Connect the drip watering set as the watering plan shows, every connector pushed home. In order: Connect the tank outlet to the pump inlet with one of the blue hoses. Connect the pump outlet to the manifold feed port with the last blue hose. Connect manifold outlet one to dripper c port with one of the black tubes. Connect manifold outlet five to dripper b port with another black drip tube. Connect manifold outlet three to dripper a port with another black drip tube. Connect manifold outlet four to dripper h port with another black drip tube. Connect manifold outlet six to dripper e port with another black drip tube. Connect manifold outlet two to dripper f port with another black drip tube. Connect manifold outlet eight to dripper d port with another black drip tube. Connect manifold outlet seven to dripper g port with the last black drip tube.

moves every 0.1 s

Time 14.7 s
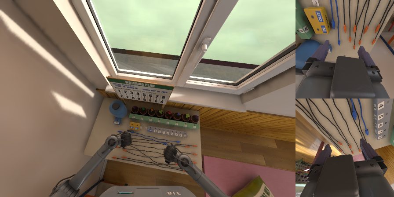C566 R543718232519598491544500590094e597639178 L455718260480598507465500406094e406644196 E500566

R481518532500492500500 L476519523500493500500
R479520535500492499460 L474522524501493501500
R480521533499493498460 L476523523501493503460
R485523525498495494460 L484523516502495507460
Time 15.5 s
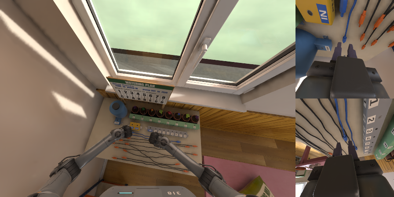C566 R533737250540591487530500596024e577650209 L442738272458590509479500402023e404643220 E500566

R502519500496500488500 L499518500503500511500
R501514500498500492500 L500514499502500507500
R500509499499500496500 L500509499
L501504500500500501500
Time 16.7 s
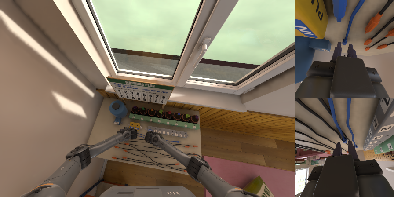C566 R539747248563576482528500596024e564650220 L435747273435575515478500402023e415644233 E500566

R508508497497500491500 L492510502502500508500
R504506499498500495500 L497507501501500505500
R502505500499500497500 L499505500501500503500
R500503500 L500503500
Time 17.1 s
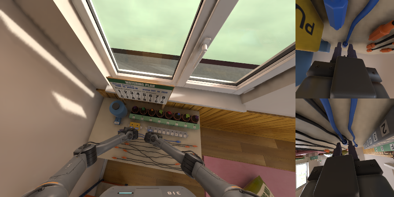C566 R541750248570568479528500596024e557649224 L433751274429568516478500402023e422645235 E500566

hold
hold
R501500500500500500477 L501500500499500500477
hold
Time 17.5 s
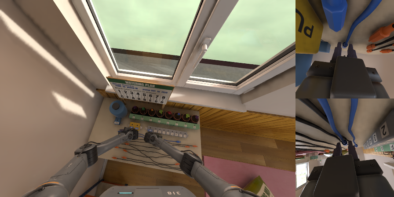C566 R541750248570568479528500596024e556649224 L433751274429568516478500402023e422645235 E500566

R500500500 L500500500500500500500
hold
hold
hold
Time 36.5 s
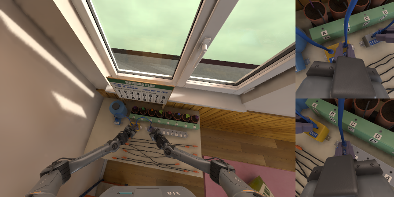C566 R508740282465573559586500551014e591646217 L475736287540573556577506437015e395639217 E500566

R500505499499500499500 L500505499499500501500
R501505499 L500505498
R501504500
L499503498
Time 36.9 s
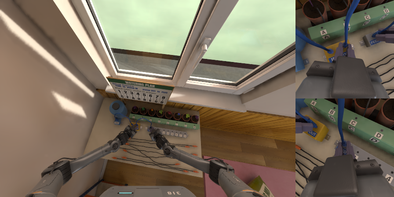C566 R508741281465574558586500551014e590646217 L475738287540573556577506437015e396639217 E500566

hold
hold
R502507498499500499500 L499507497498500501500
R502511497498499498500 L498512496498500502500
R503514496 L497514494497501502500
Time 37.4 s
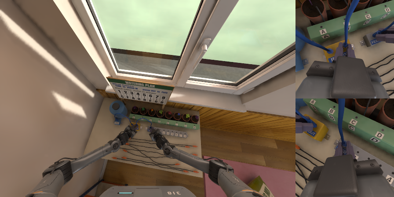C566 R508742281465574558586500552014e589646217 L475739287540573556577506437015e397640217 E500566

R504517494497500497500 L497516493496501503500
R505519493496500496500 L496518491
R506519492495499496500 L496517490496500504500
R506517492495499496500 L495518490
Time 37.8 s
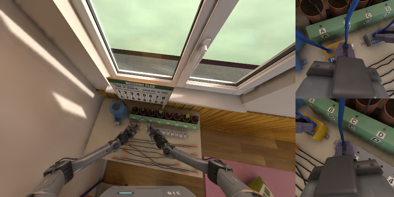C566 R507744281465574558586500552014e588647216 L475740287540573555577505436015e398640216 E500566

R506516492 L496517491
R504511495497500497500 L497512493497500503500
R503506497499500499500 L498506497499500502500
R502502499500501500500 L499503499500500501500
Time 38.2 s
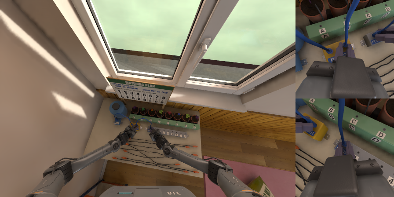C566 R507743281465573558586500552014e588647216 L475740287541572556577505437015e397640216 E500566

R501500501500501500500 L500500500
R501499501 L500500501500499501500
hold
hold
R500500500500500500500
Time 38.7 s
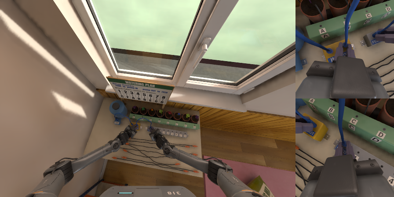C566 R507743282465573558586500551014e588647217 L475740287540573556577506437015e398640217 E500566

hold
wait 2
R500500500500500500510 L500500501501500500510
L500500501501500500508
hold
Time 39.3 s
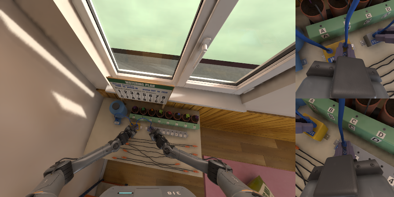C566 R507743282465573558586500551022e588647217 L475740287540573556577506437018e398640217 E500566

hold
hold
hold
R501499499 L499499498
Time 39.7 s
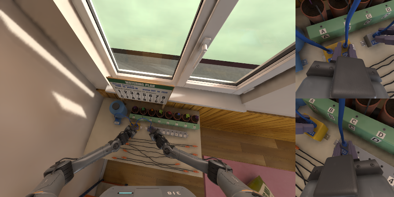C566 R507743281465573558586500551024e588647216 L475740287540572556578506437023e398640217 E500566

R502494497 L498496497
R504488494 L497492495
R506482491500499499500 L496486492499501500500
R507479489499497497500 L493481490499501501500
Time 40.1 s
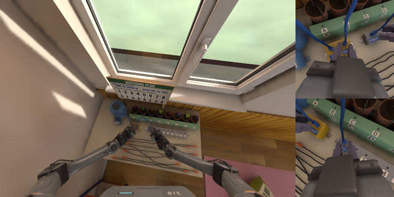C566 R510737278465574558585499552024e593645215 L473735284540573555577506436023e394638215 E500566

R505477489498493495500 L492479490498502503500
R506477489497490492500 L491479488496504506500
R508478490496488490500 L490480487495506508500
R509482489495487490500 L488483485494507509500
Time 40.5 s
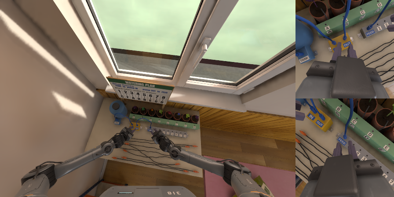C566 R513727273467581548575492565024e603640216 L469726278536580548572509431023e385632214 E500566

R514488489495487490500 L485487483493507509500
R518492488495487489500 L482491481493507509500
R521496486495487489500e517488509 L481495479494507510500
R523498486495487490500 L481498477493507510500
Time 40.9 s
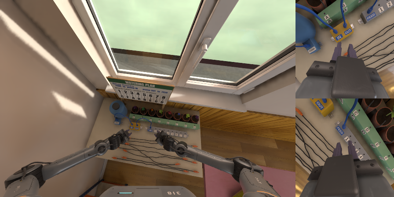C566 R521723267473589535559486580024e611634219 L461722269528589536562512422023e378625215 E500566

R525499486495487489500 L482499477493507509500
R525498487495487489500 L480500477493507509500
R524498486495487490500 L480501476493507510500
R525499486495487489500 L481501476493507510500
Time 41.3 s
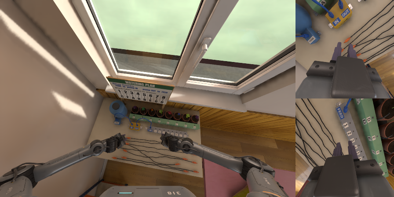C566 R532722261482595524539484591024e617629221 L452722259517596524551512415023e374620215 E500566

R524499485495488489500 L481501476493507509500e495493504
R523499484495488489500 L480501477493507509500
R523500484495487489500 L480500476493507510500
R524500484495487489500 L480500475493508510500
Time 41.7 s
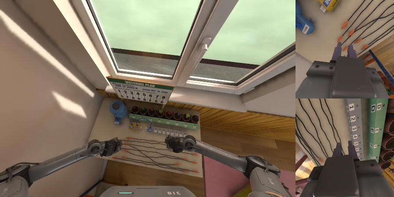C566 R543722254495599515517486598024e620627222 L443722248505599512540509409023e371618216 E500566

R523500483495487489500 L480500476493507510500
R523500483495487489500 L480500477493507510500
R523499483495487489500e499499503 L481499476493507510500
R523499483495488490500e498500503 L481499477493507509500
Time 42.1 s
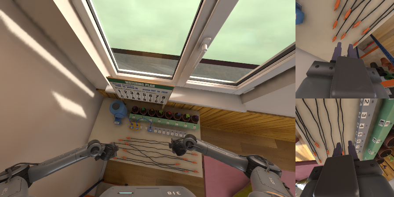C566 R553722247509599508496493600024e620626223 L434721238491600502528505404023e371617216 E500566

R522499485495488490500 L482500478494507509500
R519499487496489491500 L483500481495506508500
R514499491497493493500 L488499486496504506500
R509499494498496496500 L492499492497502504500
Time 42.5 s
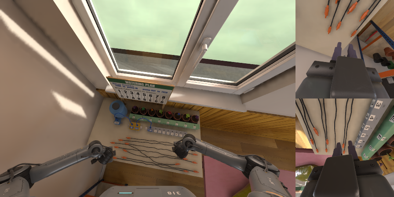C566 R560721242519598505482499598024e619627223 L428721231481598497521501402023e372618215 E500566

R503500498499498498500
hold
hold
hold
hold
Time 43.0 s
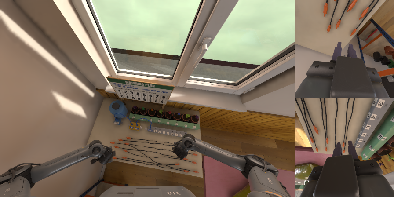C566 R561721241520598504480500598024e619628223 L427721230480598496520500402023e373619215 E500566

R500500500
B500497493
B500490478
B501482461
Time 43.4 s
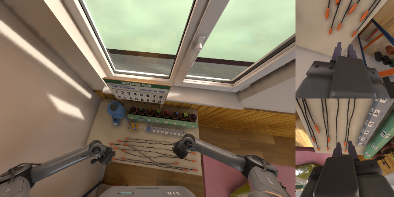C566 R561721241520598504480500598024e617628224 L427721230480598496520500402023e371619213 E500566

B501476447
B500473439
B500472438
B500474442
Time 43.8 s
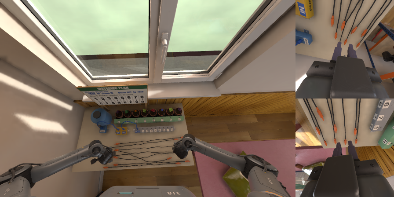C566 R561721241521598504480500598024e619628223 L427721230480598496520500402023e373619215 E500566

B501478452
R499500499 B501485466
B500493483
hold
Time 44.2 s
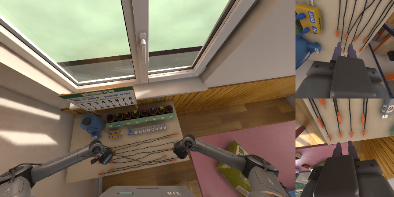C566 R562721241521598504480500598024e619628223 L427721230480598496520500402023e373619215 E500566

hold
hold
hold
hold
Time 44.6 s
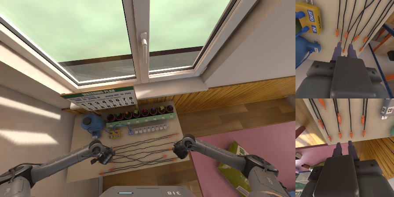C566 R561721241520598504480500598024e619628223 L427721230480598496520500402023e373619215 E500566

R500502507500500500497 L500503501500500501497
R500505517 L499507503499500503500
R500508530 L499512506499500506500
R499510539 L498516509499500508500
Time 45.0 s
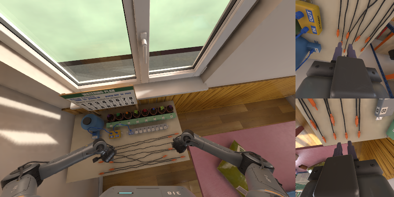C566 R561724251521598504480500598021e617628226 L427725232474596495520500402020e376623216 E500566

R500512542500500499500 L498519510498500510500
R500514541501500497500 L498520510498500510500
R500517531502500494500 L499520509498500510500
R500520519502500490500 L498520508498500510500
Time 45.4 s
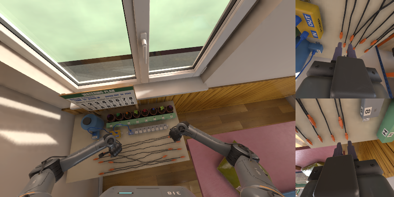C566 R561731266527596505481500598021e609632234 L426734236459591491520500402020e389634219 E500566

R502522507503500486500 L498519508498500510500
R501522502504500484500 L498518509498500509500
R501522499503500485500 L499517507498500507500
R500519500503500487500 L499514505499500506500
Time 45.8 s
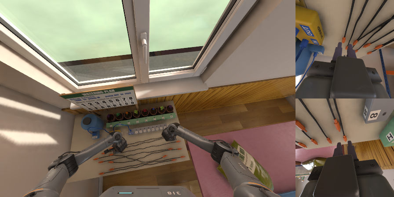C566 R562741268548587509481500598021e594638238 L425742239448585489520499402020e401640223 E500566

R500514500502500492500 L500510503
R500509500501500496500 L500506501
R501504500
hold
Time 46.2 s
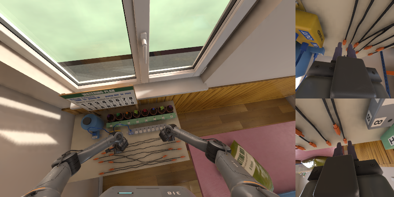C566 R562744268554584511481500598021e588640239 L425744240447584489520500402020e403641225 E500566

hold
R505502500501499497500 L496503499499500503500
R509505501501499493500 L491505498499501507500
R514508502502500490500 L487507497498501510500e516508496
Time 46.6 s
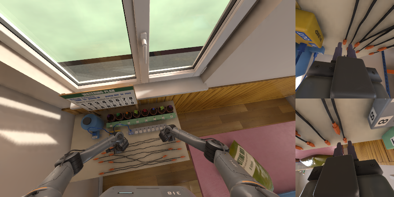C566 R564745268558581512480500598021e586641240 L423745240443581488520500402020e405642225 E500566

R516509503502500488500 L484509496497500513500e519509495
R513510502502500489500 L488510496498500511500e519507499
R508509502502500492500 L494509498499501508500e516505503
R503507501501500495500 L496507500499501505500e512503504
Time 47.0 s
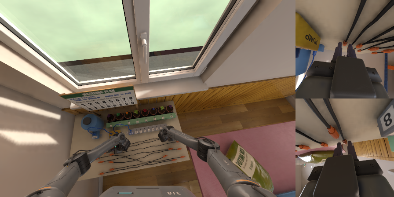C566 R570749269570570514480500598021e578642241 L418749238430570486519500402020e413645225 E500566

R501505501501500497500 L499506500499500503500
R500503500
R500501500
hold
R500500500500500500480 L499500500500500500480
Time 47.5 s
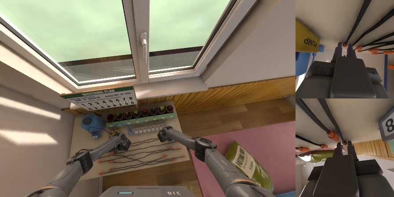C566 R570751269572568515480500598021e575643242 L418751238428568485519500402020e416646226 E500566

hold
hold
hold
hold
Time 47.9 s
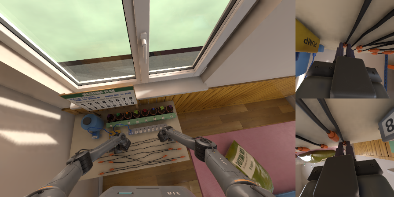C566 R570751269572568515480500598012e575643242 L417751238428568485519500402012e416646226 E500566

hold
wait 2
R499497500500501502500 L501497500502499498500
R499493500501502505500 L502492500504497496500
R497488499502504509500 L502487500507495493500
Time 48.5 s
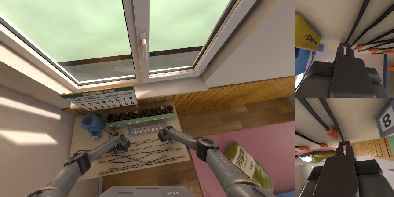C566 R570750269570570514481499598011e578642241 L418750238430570486521501402011e412645224 E500566

R494483499503505512500 L504484501509493491500
R487480501504506513500 L506483504510492489500
R481479501504507514500 L509484506511492488500
R474479502504507514500 L510486507511491488500
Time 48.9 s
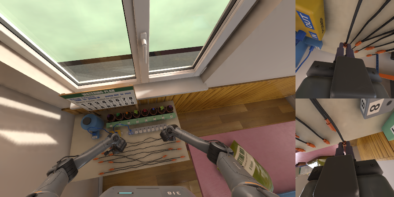C566 R565742269557581513490491599011e591640236 L420743240443581490532511406011e399641218 E500566

R472480502504507514500e509500490 L511488507510491488500
R470480502504507515500 L512488508511492488500
R470480503503506515500 L512488508511492488500
R469481502503506514500 L512487508511492487500
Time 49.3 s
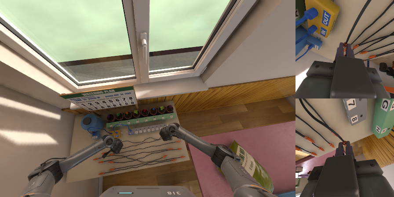C566 R551731270536592513505484599011e595640231 L426736243462592499549520415011e387633217 E500566

R468483502504507514500 L512487509511492487500
R466486502504507515500 L511487509511491488500
R465489503504507515500 L512488509511491488500
R463491503504507515500 L512490509511492488500
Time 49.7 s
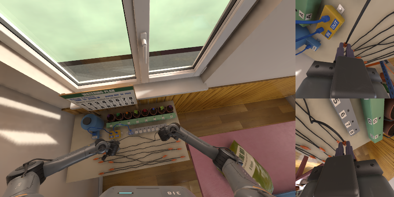C566 R538725271519597515518481597011e597641229 L431731247477597510562523425011e377623218 E500566

R462492503504506515500 L511492509512492488500
R463495503503506515500 L511494509512492487500
R463497503503506515500 L511495509511492487500
R462499502504507515500 L510494510511491488500
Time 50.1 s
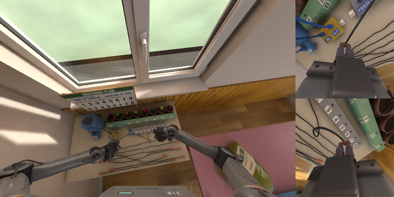C566 R519722273496598520533482593011e597640231 L436728251495596526576521439011e372617218 E500566

R463500502504507514500 L510494510512491488500
R462500502504506515500e496499508 L510495510512492488500
R462500503505506515500e494500508 L510495511512492488500
R462500503505507515500e491502504 L511495516511492489500
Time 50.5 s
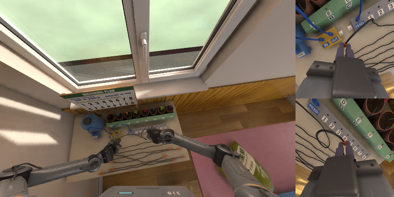C566 R502722274477593528546485587011e595640234 L441725256508590543587515453011e371617215 E500566

R462500502504507515500 L512496524510492490500
R463499503504506515500 L514498536508493491500
R464500502504506515500 L515500545507495492500
R465503503504507514500 L515500550507495492500e513512516
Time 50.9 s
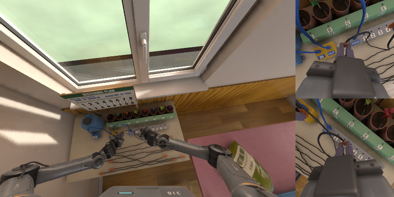C566 R485722275460584537558492581011e589642233 L447724271515582556593508464011e375622217 E500566

R468507503503507513500 L514500550507495493500e514512518
R477516502503505511500 L513501547506496494500
R486524501502503508500 L512504540505496494500
R493526501501502505500 L508508528503497496500
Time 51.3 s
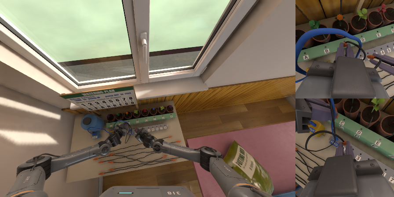C566 R475727276451576543564498576011e579646230 L452725289518575563595502470011e382627223 E500566

R498524501501501503500 L504512516
R500518500 L502512507501500499500
R501511499 L501509502
R500505500 L500505499
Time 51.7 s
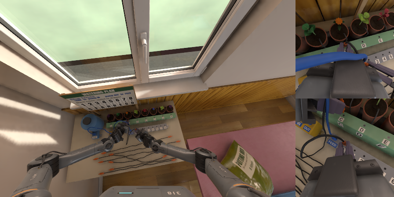C566 R474736277448573545565500576011e574647229 L454729296520573566596500472011e386631225 E500566

hold
hold
L500500500
hold
hold
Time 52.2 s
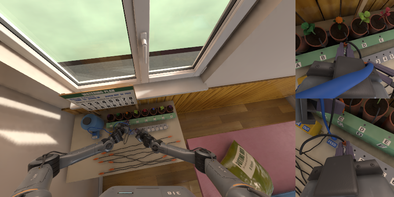C566 R474737277448573545565500576011e574647229 L454730296520573566596500472011e386631225 E500566

R500503500 L500503500
R500506500 L500505500
R500506500e496500503 L500506500
R500505500 L499506499
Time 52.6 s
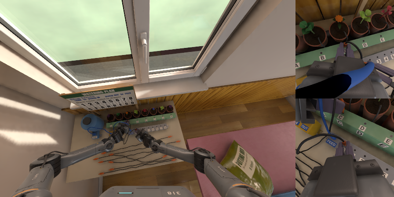C566 R474739277448573545565500576011e573648229 L454732296520573566596500472011e387632225 E500566

R501505500 L500505499499500501500
R501505499499500499500 L500505498
hold
R501504498
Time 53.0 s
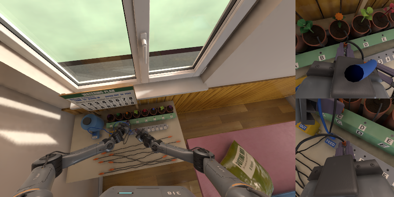C566 R474740277449573545566500575011e572648229 L454734295519573566596500472011e388632225 E500566

hold
hold
R502508497 L499507497498500501500
R503513496498500498500 L499512496497500501500
R505516495497500496500 L499514494497500501500
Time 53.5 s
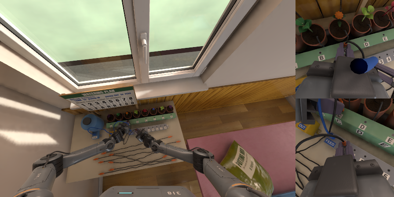C566 R474741277448573545566500575011e571648229 L454735295519574565596500472011e389633225 E500566

R507518494497499495500 L498516492496501502500
R509521493496499495500 L498517491495501503500e504502505
R510523492496500494500 L498517490
R510523492 L498518489
